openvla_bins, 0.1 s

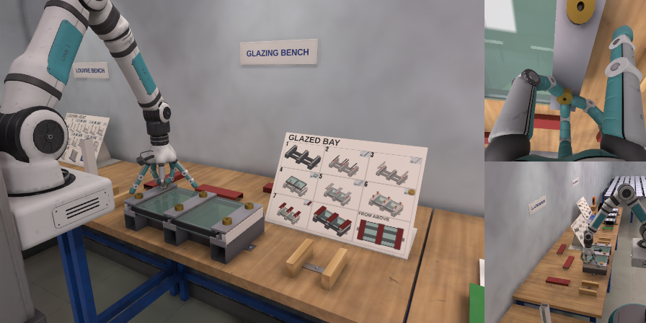R -266 84 1165, 2 96 29, -19 -28 94, 19, tips 0 -18 132, 101 -33 139, 10 14 133, -10 14 133, -103 -33 138. Base. Camera 512, -2 -95 -30

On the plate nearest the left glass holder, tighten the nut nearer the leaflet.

128 128 128 128 138 131 7 128 129 128 128 128 128 127 127 128 129 127 128 128 128 128 128 128 128
